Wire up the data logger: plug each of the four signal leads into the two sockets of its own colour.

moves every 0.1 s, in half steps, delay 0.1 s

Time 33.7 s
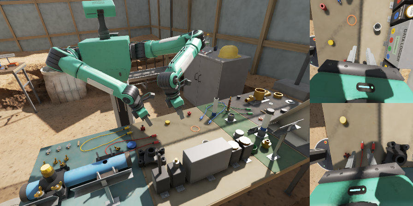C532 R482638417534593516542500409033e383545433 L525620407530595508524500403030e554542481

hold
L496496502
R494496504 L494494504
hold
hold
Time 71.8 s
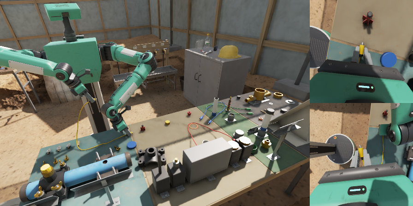C532 R402610441535591524557500418014e297525419 L449663427534593516544500410013e484569482

Re500504498 L473416488500502500500e491456489
R498496502 L463396484e487444487
R498494502 L456384473500502498500e475444478
R498492500 L448390465e462448469
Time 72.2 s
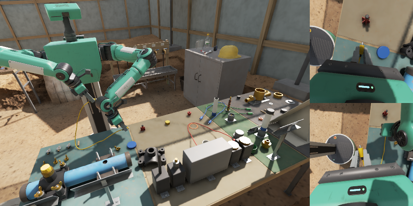C532 R402609441535591524557500418014e297524419 L444646424534593516543500410013e482558479

R500490496 L443396454502500496500
R500486496 L437400446
R500484496 L434404442502500496500
R500482498 L436404442
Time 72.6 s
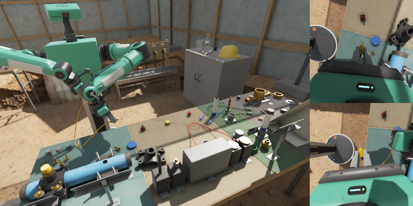C532 R402608440535591524557500418014e297524419 L433627415535592517543500410013e474550473

R494474498500496500500 L442400444500502498500e426458461
R488462499498492502500 L451396447498504500500e428440471
R472438500496482504500 L471388452498508504500e443430488
R456416503493470508500 L493386459495512508500e466440500
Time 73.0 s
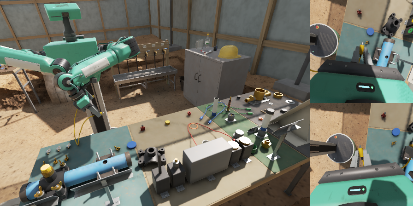C532 R401601439533591524560500420014e294522420 L420604402537592517541500409013e456536466

R432410504491446507500 L512394463495520510500e486458507
R414420502491424507500 L522414463497528508500e493474508
R398448495496408504500 L524448464498536504500e496488504
R394476489498398502500 L520476465500538502500e498498500
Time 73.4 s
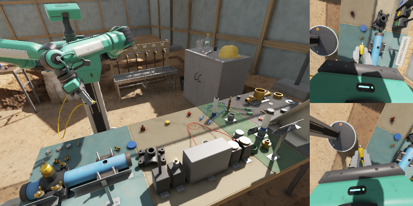C532 R386584439517594529588499452014e283521421 L423584393533594509526500403013e455529468

R395494483500394502500 L516494473500540500500e504506500
R399498477500392502500 L513498485500540500500e510504503
R402500472500392502500 L510500497498540500500e517502509
R406500468498392502500 L506496506498540500500e523500514
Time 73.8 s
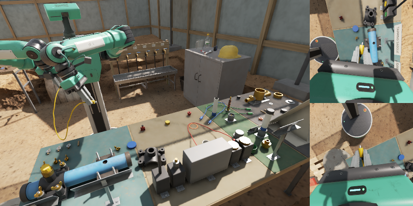C532 R364583435493594533597499525014e275529419 L426583388534594499497501400013e457529469

R410500462498392502500e472516500 L499496514500540500500
R417502456498394502500e471486512 L493498518500538500500
R425502451498394502500e470448528 L482500523500538502500
R433500448500394502500e468446532 L470500528502540502500
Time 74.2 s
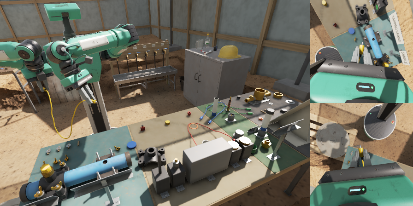C532 R346583426472594518552500585014e268526422 L425582390533594489468500405013e463528473

R444496444500394500500e466460530 L458496533502540500500
R452498441500394500500e459490519 L446498535500540500500
R460498439498394502500e455512511 L436498534500538500500
R466500438498392502500e449526509 L426500535500538500500e494506494
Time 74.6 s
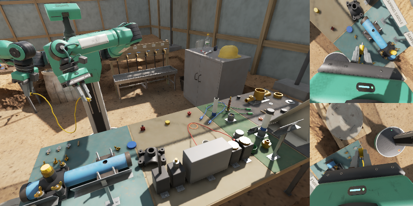C532 R336583415468595496488500599014e262521426 L417582396529594482445500416013e465527475

R472500440498394504500e445530512 L420500533498540498500e487508485
R476500442496394504500e437532516 L416500529496540496500
R479500447492394503500e432536522 L410500522492540495500
R481500449488394503500e424548525 L405500518490540495500
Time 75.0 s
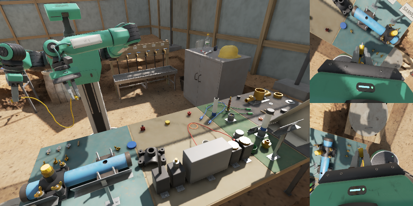C532 R329583401480593470417501556014e246528431 L399583402523593472422501438013e461527472

R481500451486396503500e424558529 L405500514490538495500
R485500455488404503500e426554533 L409500510490536495500
R490500465488420501500e442542532 L427502507492530495500
R495498478490440499500 L447500507492522497500
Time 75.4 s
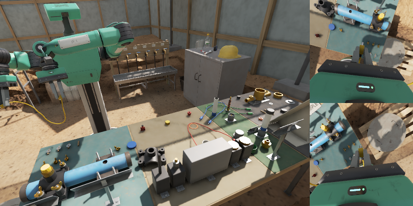C532 R324584390506590457401501488014e231539437 L379583405517590460408501461013e453526468

R501496492494468500500 L476498506496512500500
L494498506
R504498502
hold
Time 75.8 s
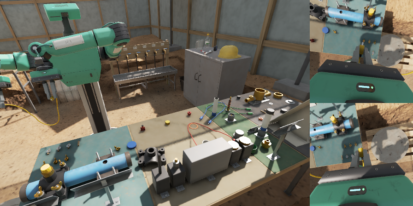C532 R324584388515588455405500468014e228541439 L374583405515589456405501468013e451526467

hold
hold
R502498506
R504498506 L504498504
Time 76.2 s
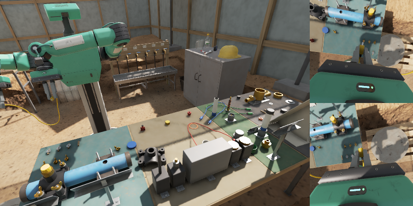C532 R324584388515588456405500469014e228541439 L374583405515589456405501468013e451526467

hold
hold
hold
hold
B501503500
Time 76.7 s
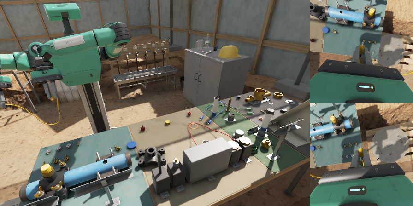C532 R324584388515588456405500469014e228541439 L374583405515589456405501468013e451526467

B502509500
B504517500
B505524500
B507531500
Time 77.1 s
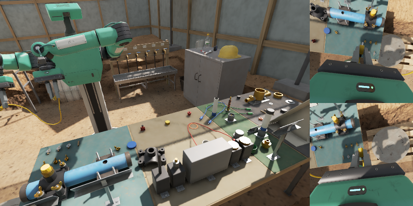C532 R328584389515588456405501469014e231541440 L378583406515589456405501468013e455526468

B508537500
B510543500
B511548500
B512553501
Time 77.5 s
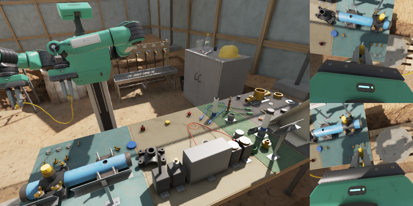C532 R348584391515588456405500469014e252541442 L398583408515589456405501468013e475526470

B513558501
B514562501
B515566500
B516569500
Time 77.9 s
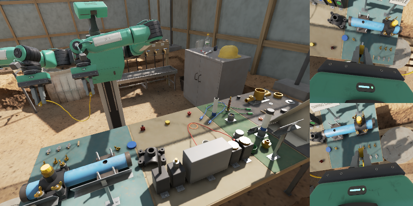C532 R371584393515588456405500468014e271541443 L421583410515589456405501468013e494526472

B516571500
B516572501
B516574501
B517573501
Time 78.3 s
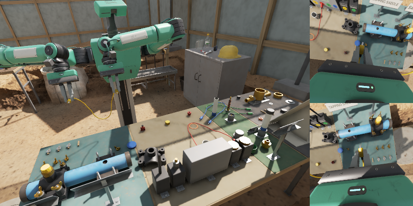C532 R406584397515588456405500468014e309541448 L455583414515589456405501468013e532526476

B517574500
B516573500
B516571501
B515568501
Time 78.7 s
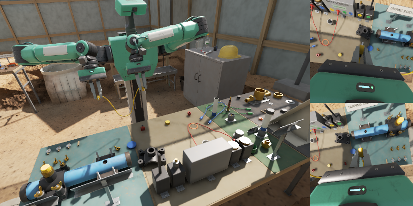C532 R437584400515588456405500468014e340541451 L487583417515589457405500468013e563526480

B515564500
B514561500
B513556501
B511552501
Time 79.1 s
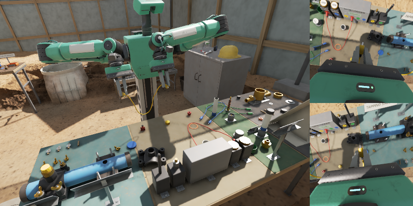C532 R460584403515588456405500468014e360541453 L510583420515589456405500468013e583526482

B510547500
R500498504 B509541500
B508535500
B507528500
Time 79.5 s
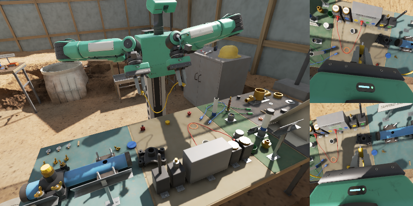C532 R482584405515588456405500468014e384541456 L532583423515589456405500468013e608526485

B505522500
B503514501
B502508500
hold
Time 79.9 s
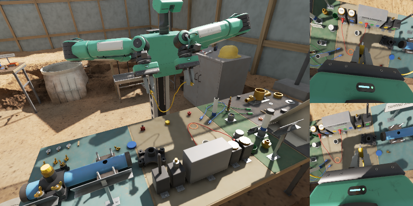C532 R489584406515588456405500468014e391541456 L539583423515589456405500468013e615526486

hold
hold
hold
hold
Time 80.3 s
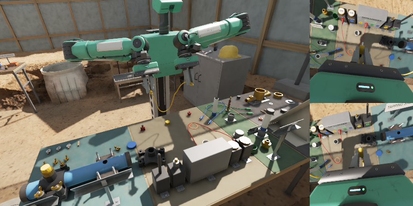C532 R488584406515588456405501468014e391541456 L538583423516589457405501468013e614526485

hold
hold
hold
hold
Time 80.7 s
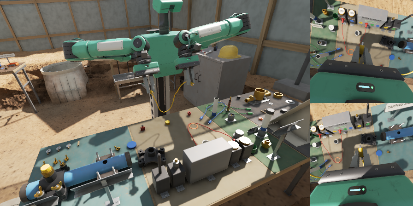C532 R488584406515588456405500468014e392541456 L538583423515589457405501468013e615526485

R509518489502500500500 L509518491502500500500
R518540473504500502500 L516542475504500502500
R527564456506500502500 L523568455506500502500
R532580444506500502500 L528584444506500504500
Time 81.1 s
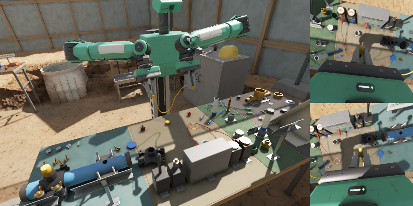C532 R491592400514590458405500468014e396542452 L540591418515590459405501467013e615532483

R532590440508498503500 L528592440508500503500e495564478
R532592440508498503500 L528592442508500503500e491560479
R530590440506500502500 L526592442506500502500e489562481
R530590442504500502500 L526592444504500502500e485566481
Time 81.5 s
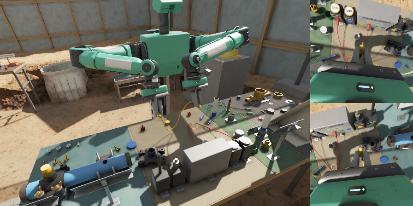C532 R497611387513592464405500468014e406548443 L546611404513593464406500467013e614544479

R530594442 L526596442502500502500e479568481
R526596442502500500500 L526598444502500502500
R521600447e556546470 L521600449
R517600453e552544475 L519598455
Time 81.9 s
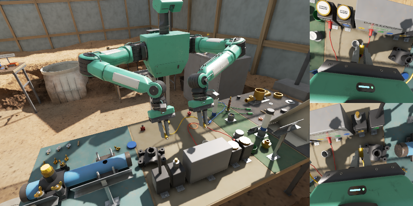C532 R502632375512593466405500467014e417556437 L551632392512594467406500467013e609559475

R512592465 L514588467
R508580474 L514576477e471554490
R505556484 L507552486
R504534494 L504532494
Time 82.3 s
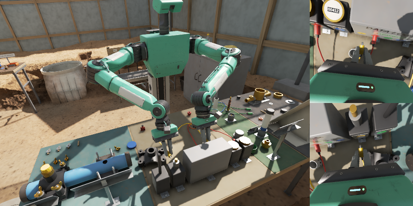C532 R504650368512593466406500467014e425564434 L553648386512593466406500467013e605569474

R502522498 L504520500
R500516498 L504514500
L502508500
R502500502
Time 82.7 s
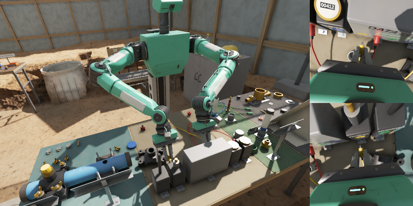C532 R504654368512593466405500467014e426566433 L554652385512593466406500467013e604572474

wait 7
R502496502
hold
hold
R502496502
hold
R502498500 L502498502
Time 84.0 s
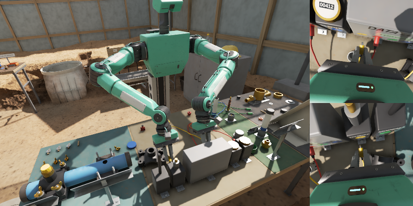C532 R505654367512593466405500467014e426566433 L554652385512593466406500467013e604572474

R501498492 L508498497502500500500
R501498484 L513500489
R503496480502500500500 L513500485502500500500
R505498482 L511498485
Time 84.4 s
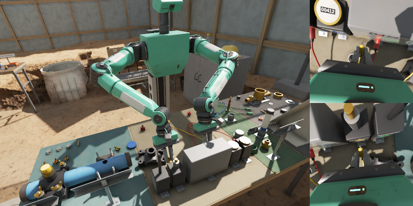C532 R505654364512593466406500467014e428567433 L556653383512594467406500467013e602573473

R505496486 L511498489
R503498490 L507498492500498500500
R504496494 L504496494
R505498492 L505496492
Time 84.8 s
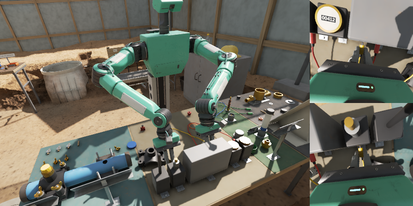C532 R505654362512594467405500467014e430567432 L557652380512594468406501466013e601574473

R505498492 L502500494
R505498492 L502500494
hold
hold
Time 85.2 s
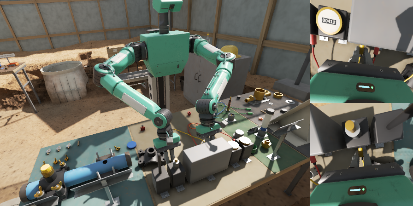C532 R505654361511594467405500467014e431568432 L557652380512594468406501466013e599574473

R507500490496500498500 L505500492496502500500
R507500486494500498500 L507500488494502500500
R509500481490500497500 L509500483492502499500
R512500477490500495500 L509502479492500497500
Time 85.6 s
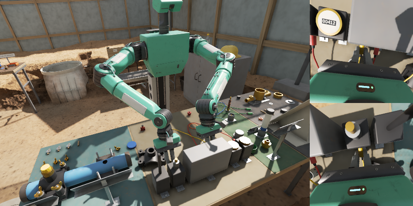C532 R506654360512593465405500468014e432568432 L558652379512593467406500467013e599575473

R509500483 L509500479492500497500
L507500484
hold
hold
R505498490498500500500 L505498492502500502500
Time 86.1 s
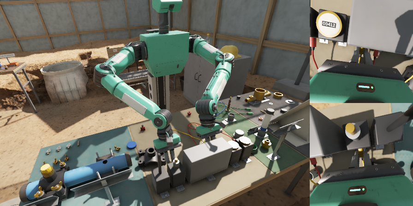C532 R506654360512593465405500468014e432569432 L558652378513593465406501466013e598575473

R504498498504500502500 L502498500506500504500
R502498502 L500498504
R502498504 L500498506
R502498504
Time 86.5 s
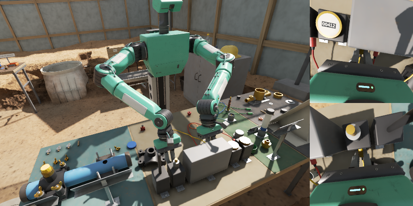C532 R506654360511594467405500468014e432568431 L558652378512594468406500466013e599575473

hold
hold
R502498504500500500517 L502500506502500500517
hold
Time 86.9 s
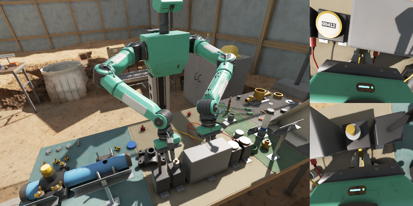C532 R506654360511593466405500468014e431568432 L558652378512594467406500466015e600575473

L500498504
hold
R500484504500500500503 L500482504500500500505e498490500
R497460508 L501460508e504472498
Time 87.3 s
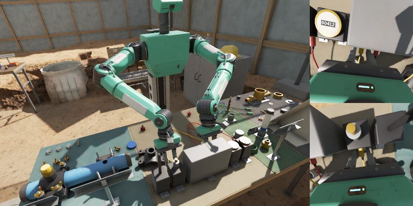C532 R506654360511594467405500468034e431567432 L557653379512594468406500466035e599574473

R497428514 L499426512
R497398518 L497396518498502500500
R506386532500504500500 L504382528500508502500
R519384551500512500500 L519380543502514502500e561432522
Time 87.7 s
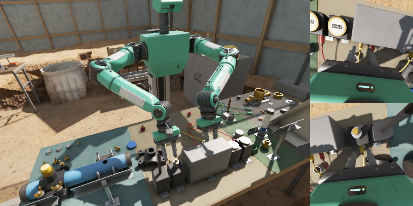C532 R505638363512593466405500468034e426558433 L557636381512594468405500468035e606562474

R537408575502520502500 L536400560502524500500e580436535
R556440594502528502500 L553428576502536500500e599456549
R569472605502532500500 L565456584504544500500e608480559
R577490611502536500500 L572474589506548500500e608490567
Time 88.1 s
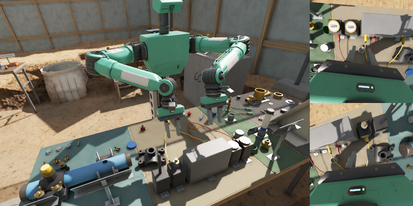C532 R514621378506594465401500484034e429550433 L565618394505594467401500487035e626552484

R575500611504538500500 L572486591506548500500e601498573
R575504613504538500500 L572490591504548500500e595500578
R575504611502536500500e589488488 L572488591504548500500
R575502611502536500500 L572486591504548498500
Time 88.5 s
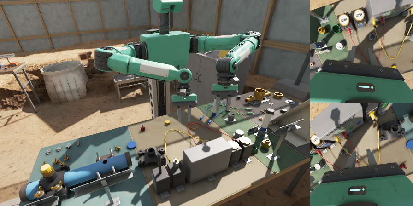C532 R530621401497594466401500510034e445547430 L580614412494595470402501521035e647550501

R575502611502538500500 L572488591506548498500
R575502611502538498500 L572490591506550498500
R575502611502538498500 L572490591504550498500
R573504611502538500500 L572490591504548498500e554506594
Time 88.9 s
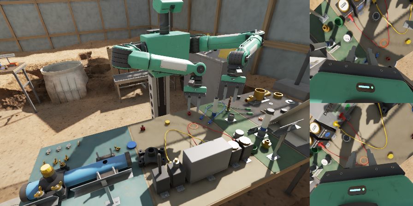C532 R544622421490594469406501533034e461546430 L593612428487596475413501550035e658552515

R573512611502536500500 L570496591504546498500
R571524609502534498500 L570506591504544498500
R566544600502530498500 L567522587504540496500
R556560588500526498500 L557536576502534498500
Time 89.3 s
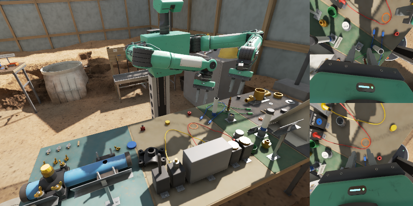C532 R562625447482595474419500559034e489551434 L610612449480597483437500578035e671555540

R544564569500520498500 L544544561502526498500
R529554548500512498500 L531540544502516498500
R514536527500506498500 L516526527500508498500
R503516510
